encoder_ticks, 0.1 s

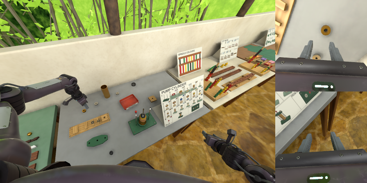R joints 62 101 -123 126 19 -34 -94, 368 -421 98, 68 -18 -71, -25 -97 0, 50. L joints 83 55 -115 59 -61 12 66, 515 490 58, 0 0 -100, 52 85 0, 43. Torso joints 821. Base. Camera 133 9 711, 67 7 -74, 10 -99 0
2756,3201,645,3482,2264,1662,980,50,2996,2674,738,2716,1353,2186,2802,43,821,0,0,2048

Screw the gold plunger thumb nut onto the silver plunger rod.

2756,3201,645,3482,2263,1662,980,50,2989,2671,738,2687,1353,2194,2796,43,821,0,0,2048
